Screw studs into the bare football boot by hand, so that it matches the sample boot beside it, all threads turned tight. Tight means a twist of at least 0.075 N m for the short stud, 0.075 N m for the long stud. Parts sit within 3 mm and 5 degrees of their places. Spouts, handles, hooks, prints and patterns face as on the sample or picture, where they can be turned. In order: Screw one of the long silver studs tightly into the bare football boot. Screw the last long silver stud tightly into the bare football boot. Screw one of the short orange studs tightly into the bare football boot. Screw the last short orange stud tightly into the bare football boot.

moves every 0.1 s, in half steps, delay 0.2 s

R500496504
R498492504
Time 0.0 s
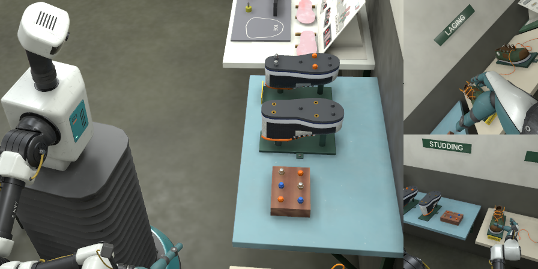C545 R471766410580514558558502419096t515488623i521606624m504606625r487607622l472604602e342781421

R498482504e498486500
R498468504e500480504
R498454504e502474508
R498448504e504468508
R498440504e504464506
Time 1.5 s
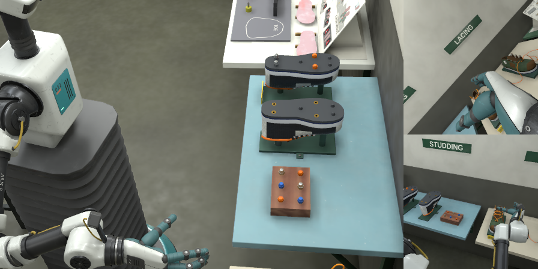C545 R471737410580514558558502419096t515488623i521606624m504606625r487607622l472604602e345762425

R500460502e500462504
R500460502e500460502
R500462504e500462502
R502468504e498466504
R502480504e496472504
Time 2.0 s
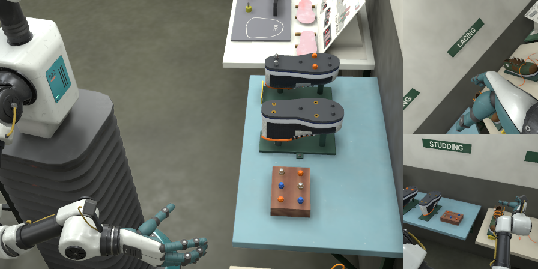C545 R471727410580514558558502419096t515488623i521606624m504606625r487607622l472604602e346753426

hold
hold
R500500502
hold
hold
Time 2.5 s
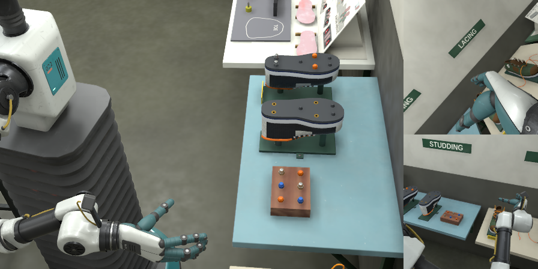C545 R471725410580514558558502419096t515488623i521606624m504606625r487607622l472604602e346748427

B500501501
B502506503
B505514506
B508522509
B511530513
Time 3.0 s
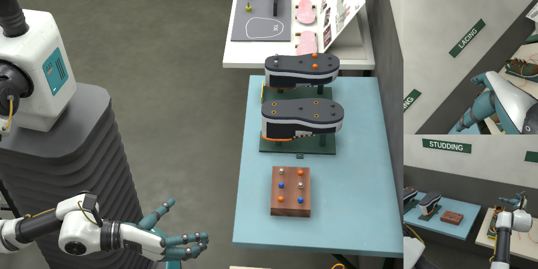C545 R472724411580514558559502419096t515488623i521606624m504606625r487607622l472604602e347748428

B513537516
B515544519
B517549522
B519555524
B520559526
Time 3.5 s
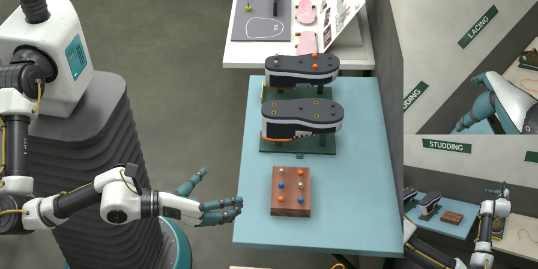C545 R492724434576514563563502423096t515488623i521606624m504606625r487607622l472604602e365748442

B521562527
B522565529
B522567530
B522567530
B522566529
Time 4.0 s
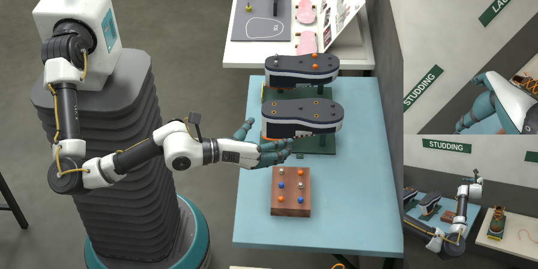C545 R524724476570514570571502430096t515488623i521606624m504606625r487607622l472604602e395748469

B522565528
B521561527
B520559526
B518553524
B517549521
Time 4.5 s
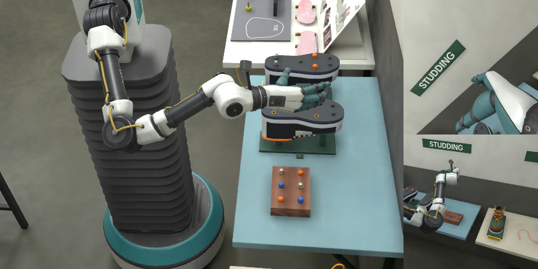C545 R553724523562514577578502438096t515488623i521606624m504606625r487607622l472604602e425748502

B515542518
B512535516
B510528513
B507520509
B504512505
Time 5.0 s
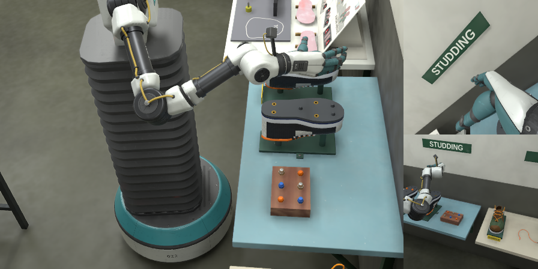C545 R569724556556514582582502443096t515488623i521606624m504606625r487607622l472604602e444747528

hold
hold
hold
hold
hold
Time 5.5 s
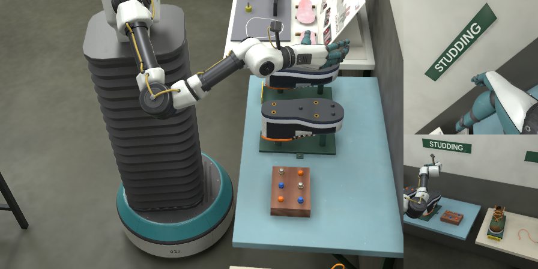C545 R571724561555514582583502444096t515488623i521606624m504606625r487607622l472604602e448747534

hold
hold
hold
hold
E497501
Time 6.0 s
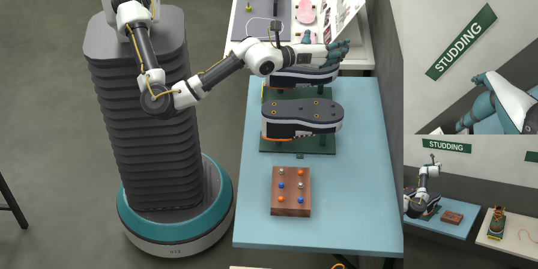C545 R571724562555514582583502444096t515488623i521606624m504606625r487607622l472604602e449748534

R499496504 E481505
E453512
E419521
E389530
E367536
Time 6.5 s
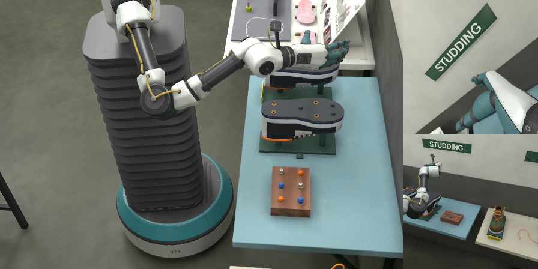C545 R571724562555514582583502444096t515488623i521606624m504606625r487607622l472604602e449748534

E357538
E360537
E377533
E406525
E442516
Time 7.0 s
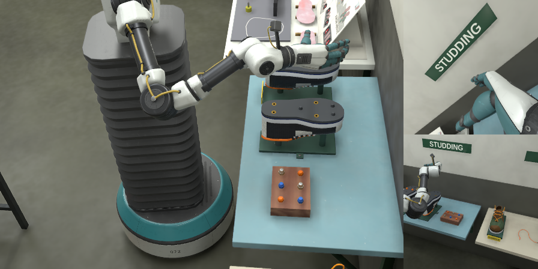C545 R571724562555514582583502444096t515488623i521606624m504606625r487607622l472604602e449748534

hold
hold
hold
hold
hold
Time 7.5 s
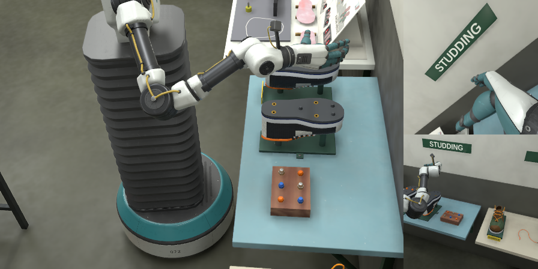C545 R571724562555514582583502444096t515488623i521606624m504606625r487607622l472604602e449748534

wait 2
R498498504497500500500
R497504503492500500500
R496514501483500499500
R493522498472498499500
R492530497462498497500
R489538494453496497500
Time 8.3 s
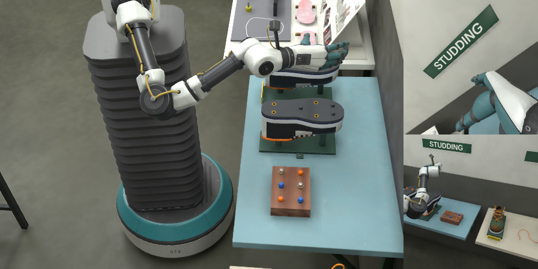C545 R571727562555521581583497445096t515488623i521606624m504606625r487607622l472604602e448748534

R488546492446494498500
R483552488439494499500
R481556485434492499500
R479560481429488500500
R478558477428486502500
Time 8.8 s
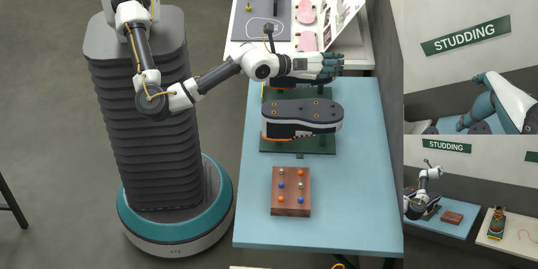C545 R567741558552556565585471456096t515488623i521606624m504606625r487607622l472604602e445747533

R475556474426484503500
R474554472426482503500
R474550469428480505500
R476544468433480505500
R477538469438480506500
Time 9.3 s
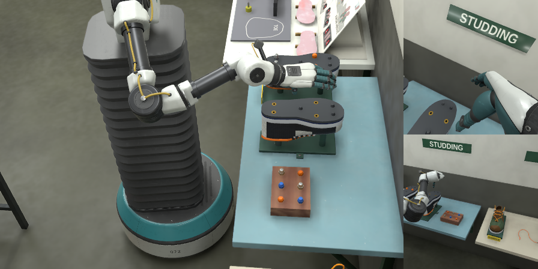C545 R561758549544587522589455495096t515488623i521606624m504606625r487607622l472604602e440746531

R477532472445480508500
R481526477452482507500
R484518480459484506500
R486514485469488505500
R490508490477492505500
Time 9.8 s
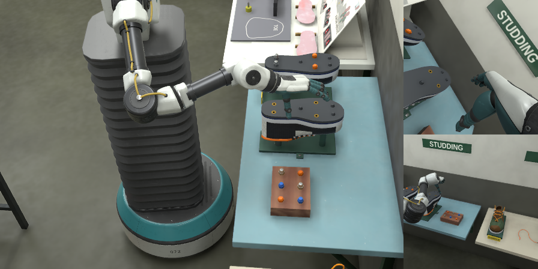C545 R555767539539590483589467532096t515488623i521606624m504606625r487607622l472604602e437744530

R496504496487496504500
hold
hold
hold
hold
hold
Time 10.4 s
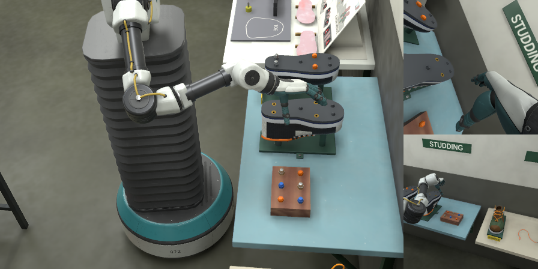C545 R553769536538588472588475541096t515488623i521606624m504606625r487607622l472604602e436744530

R498494504
hold
hold
R501496504
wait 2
R500498503i499500500m500495500r500499500
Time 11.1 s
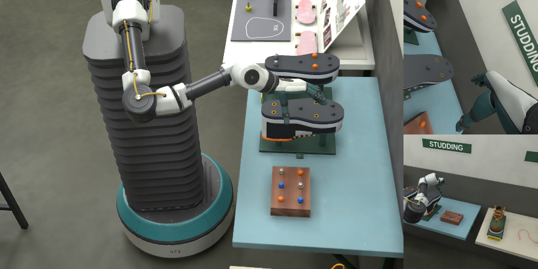C545 R553769536538588472588475540096t515488623i521606624m504606625r487607622l472604602e436744530

Ri497500500m500471496r500482501l500495503
Ri496500500m501447477r501452490l503467506
Ri495500500m502449460r502439461l507440489
Rm502471457r502459450l507445459
Rm501491473r501485464l502473455
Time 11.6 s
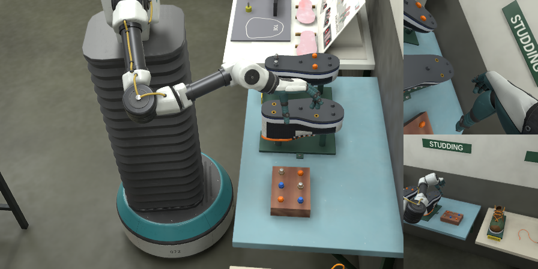C545 R553769537538588473588475540080t515488623i518605624m505561611r488568617l474580609e436744530

Rm500499490r501498482l501496474
Rm500500497l500501491
Rr500500495l500501496
Rr500500498l500501497
hold
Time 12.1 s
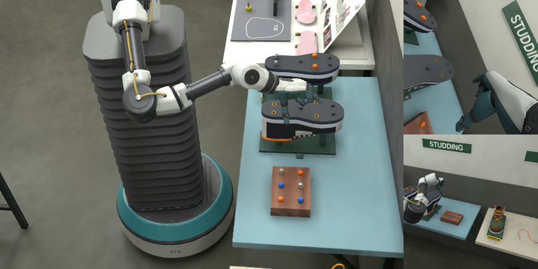C545 R553769537538588473588475540072t515488623i515605624m506544575r490540568l478539562e436744530

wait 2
R497504500501500501500t500506502i500488502
R492514497504500504500t500512502i500483502
R488524492505500509500t500511501i500485501
R485530490507500510500t500511500i500489500
R482538487508500512500t500509500i500489500
R478546485511498515500t500510500i500489500
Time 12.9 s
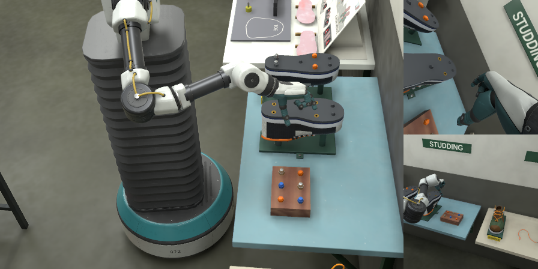C545 R551772536535590475589477540053t515498625i515589626m506544575r490540566l478539560e435742529

R474554484514498517500t500510500i500489500
R472560482512500519500t500509500i500489500
R474564481513500520500t500508500i500494500
R475566482513500520500t500509500i500496500
R477566484513500520500t500510500
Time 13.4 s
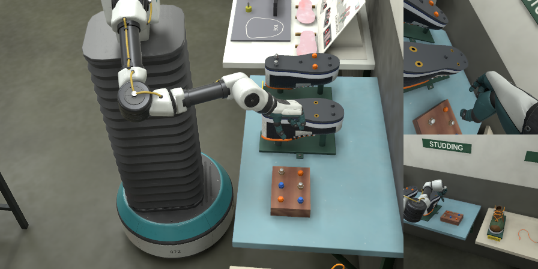C545 R545786531522596484591486539030t515513625i515572626m506544574r490540566l478539560e433740527

R479562487514500517500t500509498i501488497m500500499r500500499l501500499
R483558488512500516500t500504499i500499499m500499500r500501500l501500500
R488552492511500515500
R492542497507500510500
R496534498503500506500
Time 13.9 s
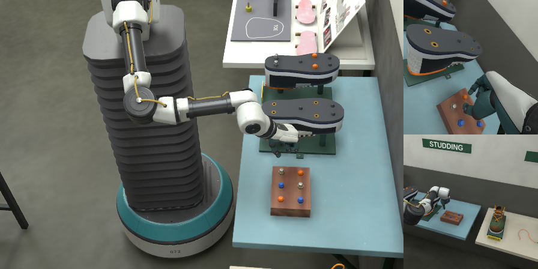C545 R539804527505600497593496538012t515526624i516563624m506544574r490540566l479539559e436748532

R497526500
R499516501i500501501m500501500
R497508503
R499500501
hold
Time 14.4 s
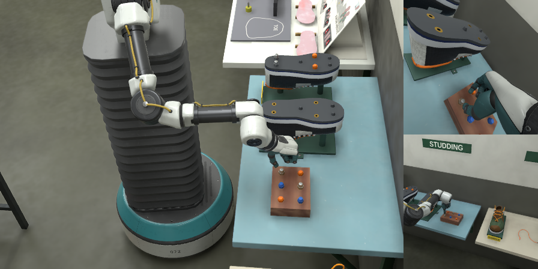C545 R537813526500600500593500538015t515526624i515568625m506543574r490541566l479539560e439754537

hold
R499508501
R500520500
R501528501
R500528503
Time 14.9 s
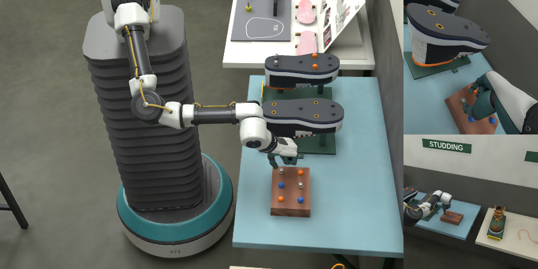C545 R537815526500600500593500538016t515526624i515569626m506544574r490541566l479539560e440755538

R500524503
R500518503
R499512501
R499506501
hold
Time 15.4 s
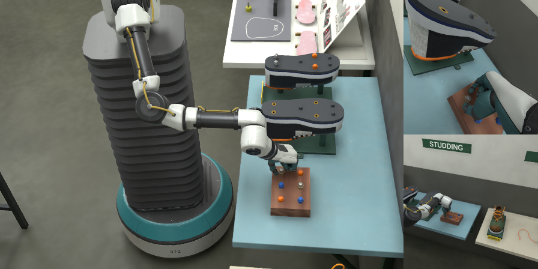C545 R537822526500600500593500538016t515526624i515569626m506544574r490541566l479539560e442759541

Ri499500500
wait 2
Rt500504501i500494500
hold
Rt500504500i501493500
Rt500506500i501493500
Rt499506500i500493500
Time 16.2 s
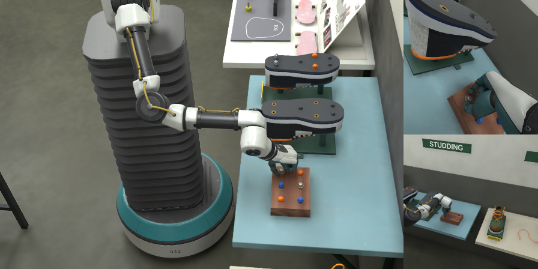C545 R538823526501600500593499538012t515528625i515565626m506544574r490541566l479539560e442759542

Rt500505500i501492500
Rt500502499i501494499
Rt500507498i501492497m500500499r500500499l500500499
Rt501512496i502488495m500500497r500500497l500500497
Rt501515496i502486495
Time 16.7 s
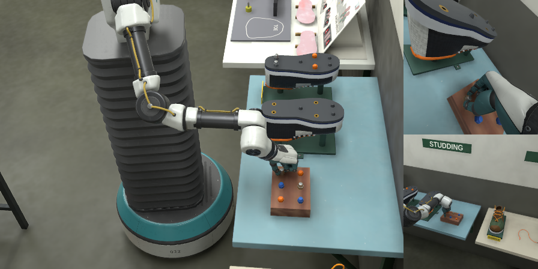C545 R538823526501600500593499538005t515531625i516560627m506544575r490541566l479539560e442759542

Rm500500497r500500497l501500497
Rt501513496m500500497r500500497
Rm500500497r500500497l500500498
Rm500500497r500500497l500500498
hold
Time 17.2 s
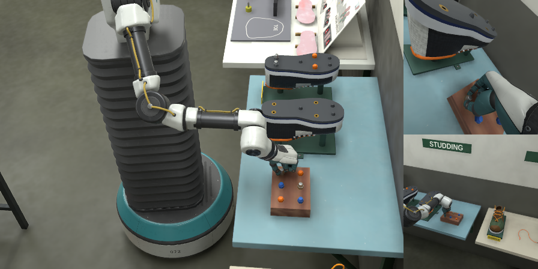C545 R538823526501600500593499537004t515533625i516559626m506544570r490540562l479540556e442759542

R497496503m500500497r500501497l500501498
R497484503500496500500
R498468504500488500500m500500497l500501498
R500450506500480500500m500500497r499501498
R500438511500472500500
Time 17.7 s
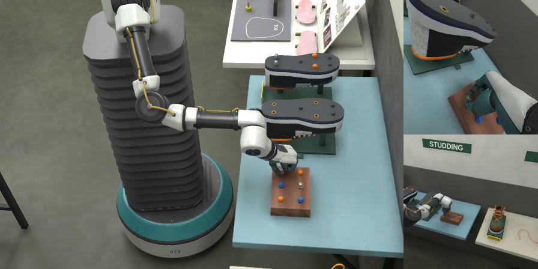C545 R537822526501600500592499538004t515533625i516559626m506544566r490541558l479541553e442759541

R499430520500466500500
R499428528500464500500
R499428537500464500500
R498434542500464500500
R498438551501462501500
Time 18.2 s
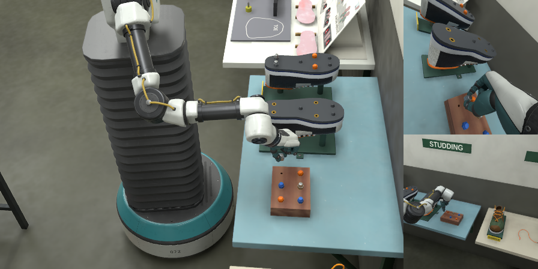C545 R537807529501600500579499561004t515533625i516559626m506545563r490542556l478541551e443751535

R499442555501462501500
R499448558500464500500
R498452562500464500500
R498458568500462500500
R499462569500462500500
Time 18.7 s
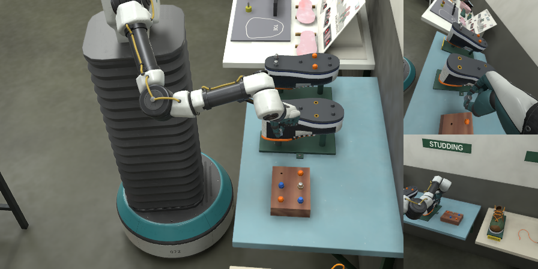C545 R537791542501600500555499584004t515533625i516559626m506545563r490542556l478541551e448749535

R499468572501462501500
R497474573500464503500
R499482575499464501500
R499490572500466500500
R499500564500470500500
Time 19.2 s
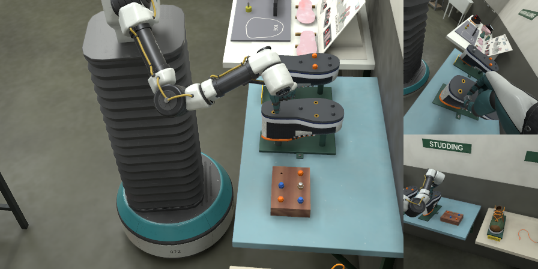C545 R537783560500600500523500597004t515533625i516559626m506545563r490542556l478541551e458755544

R498506551500478500500
R497506535501488501500
R496506520
R497502508500500500500
hold
